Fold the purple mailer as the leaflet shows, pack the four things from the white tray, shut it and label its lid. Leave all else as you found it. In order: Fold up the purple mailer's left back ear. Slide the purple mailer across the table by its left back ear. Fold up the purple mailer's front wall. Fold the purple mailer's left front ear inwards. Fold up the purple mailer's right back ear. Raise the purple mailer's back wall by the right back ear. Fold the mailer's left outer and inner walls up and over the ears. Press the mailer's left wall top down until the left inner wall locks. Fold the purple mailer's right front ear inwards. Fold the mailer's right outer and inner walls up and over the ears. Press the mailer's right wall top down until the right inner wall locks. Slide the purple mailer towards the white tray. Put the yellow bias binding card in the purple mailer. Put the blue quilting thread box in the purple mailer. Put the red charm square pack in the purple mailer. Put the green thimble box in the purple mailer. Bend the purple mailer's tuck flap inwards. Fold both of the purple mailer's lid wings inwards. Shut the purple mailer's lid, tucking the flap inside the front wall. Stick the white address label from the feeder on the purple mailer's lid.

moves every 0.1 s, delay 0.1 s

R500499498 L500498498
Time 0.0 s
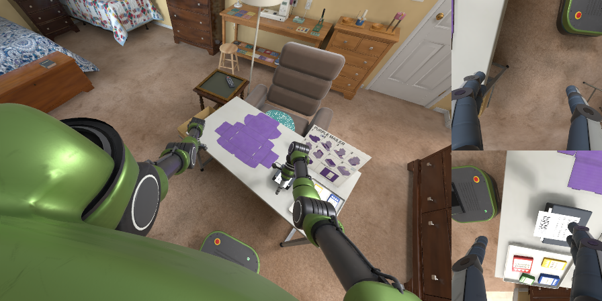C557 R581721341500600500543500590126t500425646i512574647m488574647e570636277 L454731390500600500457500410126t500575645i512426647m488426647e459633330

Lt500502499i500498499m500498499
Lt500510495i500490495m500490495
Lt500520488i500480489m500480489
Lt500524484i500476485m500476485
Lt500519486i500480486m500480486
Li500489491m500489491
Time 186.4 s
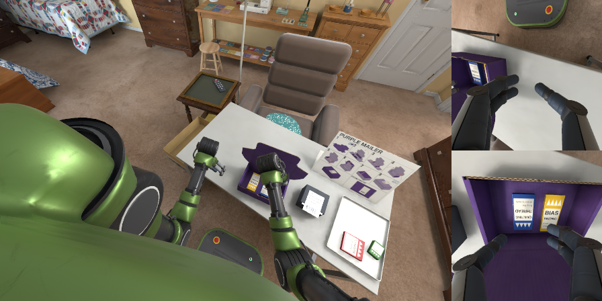C557 R560697332499598519405493531065t500459646i512541647m488541647e554654243 L491700347539591487420541545026t500522646i512479647m488479646e457656266

hold
R500499499
R505497492501500500500t500494500i500506500m500506500
R522493473503499500500t500485500i500514500m500514500
R540488454505499500500t500479500i500520500m500520500
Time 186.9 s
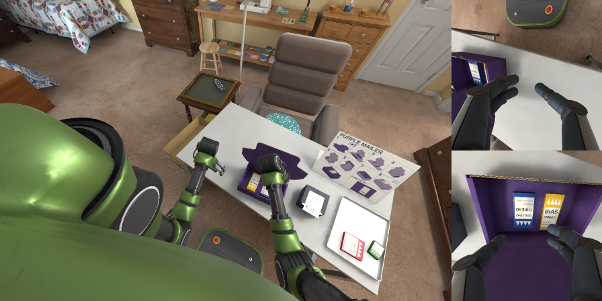C557 R561696331499598521405493530070t500456646i512543647m488543647e555654241 L492700347539591486420541545026t500522646i512479647m488479646e457656265

R554484441505499500500
R561483438504500499500t500491499
R568489442500502498500
R572496447497505498500
R575501450495507498500
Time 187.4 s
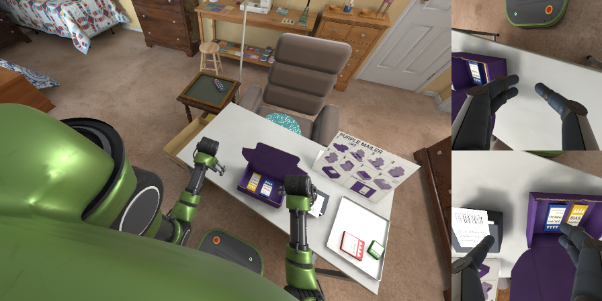C557 R583691310499597525405492530107t500437645i512561647m488561647e557656220 L491700347539591487420541545026t500522646i512479647m488479646e456656266

R575502450495509498500i500501500
R574502447495510497500
R572502445495511497500
R571503443494511497500
R570507443492510498500
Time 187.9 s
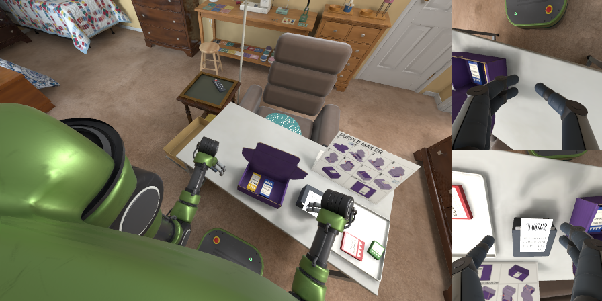C557 R613691289504598519409495542108t500437645i512562647m488561647e553656214 L491700347539591487420541545026t500522646i512479647m488479646e456656266

R571514445490509500500
R571521448489508502500
R573526451488507504500
R566525456489505505500
R546517469492504503500
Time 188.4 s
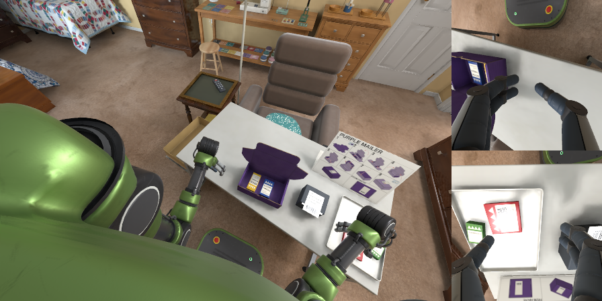C557 R642698268502600505415499552108t500437645i512562647m488561647e557656221 L491700347539591486420541545026t500522646i512479647m488479646e457656266

R525509483
R509503493
hold
hold
R503516497500499500500
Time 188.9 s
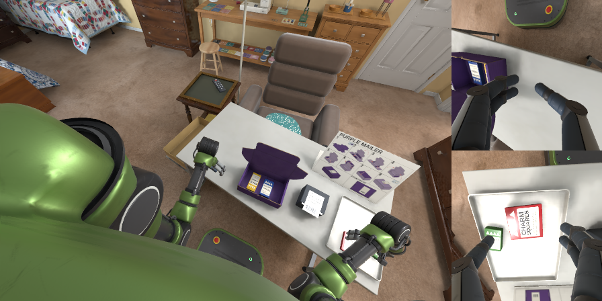C557 R650702262500600500416500554108t500437645i512562647m488561647e563656225 L491700347539591487420541545026t500522646i512479647m488479646e456656266

R505533495500498500500
R504545494
R502547496
R500540498
R500530499
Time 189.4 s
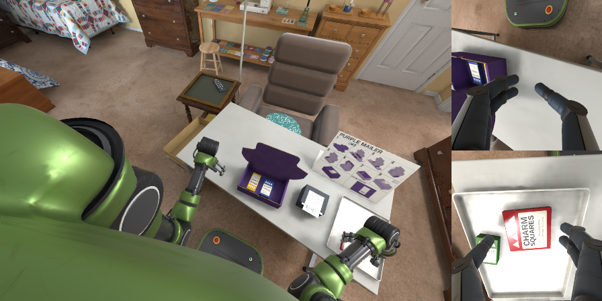C557 R652714261500600500415500553108t500437645i512562647m488561647e563656225 L491700347539591487420541545026t500522646i512479647m488479646e456656266

R499518499
hold
hold
hold
hold
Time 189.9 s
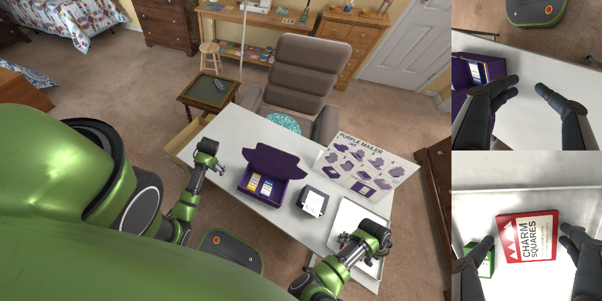C557 R652722261500600500415500553108t500437645i512562647m488561647e563656225 L491700347539591487420541545026t500522646i512479647m488479646e456656266

Rt500505500i500497500m500497500
Ri500496500m500496500
Rt500505500i500496500
Rt500505500i500496500m500496500
Rt500506500i500496500m500496500
Rt500505500i500496500m500496500
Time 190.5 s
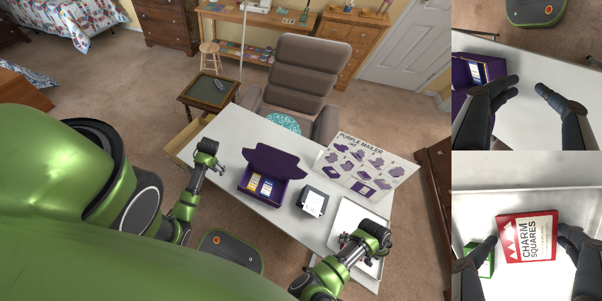C557 R652722261500600500415500553097t500443645i512557647m488557647e563656225 L491700347539591487420541545026t500522646i512479647m488479646e456656266

Rt500505500i500496500m500495500
Rt500506500i500495500m500495500
Rt500506500i500495500m500495500
Rt500501500i500499500m500499500
Rt500506500i500496500m500496500
Rt500511500i500492501m500491501
R500499500t500515500i500489501m500488501
R500494500
R500486500t500515499i500487500m500487500
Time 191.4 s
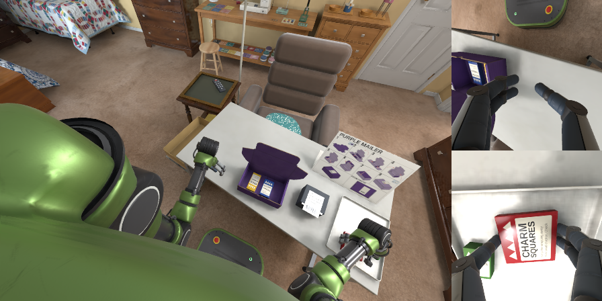C557 R652722261500600500415500553085t500451645i512553647m488553647e563656225 L491700347539591487420541545026t500522646i512479647m488479646e456656266

R500473500
R497460501501500499500
R483448510505500495500
R466442521510501491500
R448447532513499491500
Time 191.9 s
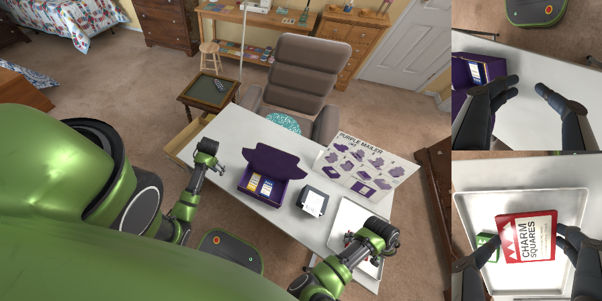C557 R651711262502600501415501553084t500451645i512552647m488552647e561656224 L491700347539591487420541545026t500522646i512479647m488479646e456656266

R437456540513497493500
R431468545511494497500
R429479549510491500500
R429488553508490502500
R429494555507489503500
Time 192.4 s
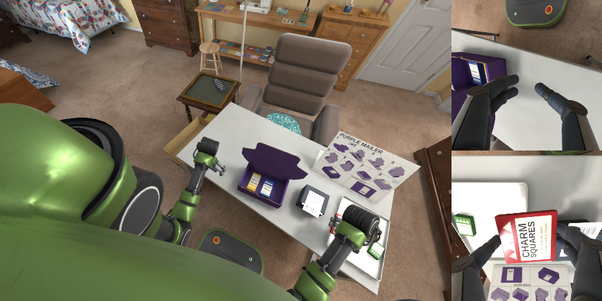C557 R631695276511598516413502550084t500451645i512552647m488552647e550656213 L492700347539591487420541545026t500522646i512479647m488479646e457656266

R428497555506489504500
R426497553505488504500
R424495551505489504500
R422495549505490504500
R422496549505492504500
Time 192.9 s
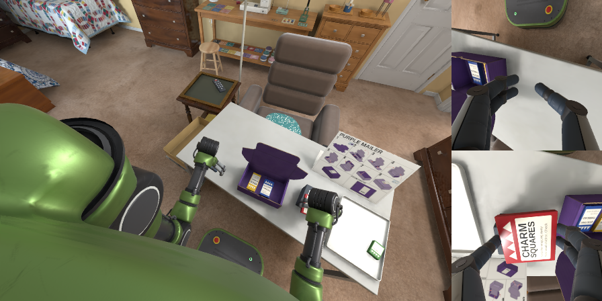C557 R599692300504597525407495535084t500451645i512552647m488552647e554656211 L491700347539591487420541545026t500522646i512479647m488479646e456656266

R424500550504494504500
R427505554501496504500
R429508558498497504500
R431509562496499503500
R435507560496500501500
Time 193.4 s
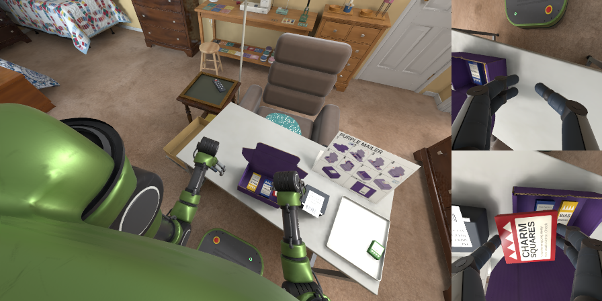C557 R569692321498596529404490527084t500451645i512552647m488552647e557656225 L491700347539591487420541545026t500522646i512479647m488479646e457656266

R453503544497501501500
R473500524
hold
hold
hold
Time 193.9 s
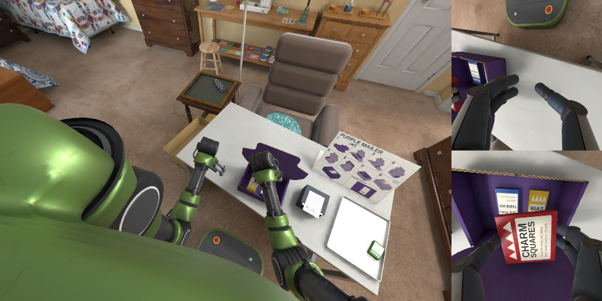C557 R552694336497597524405490528084t500451645i512552647m488552647e553653244 L492700347539591486420541545026t500522646i512479647m488479646e457656265

hold
hold
R502521499492506500500
R504542498484512500500
R505557499479514499500
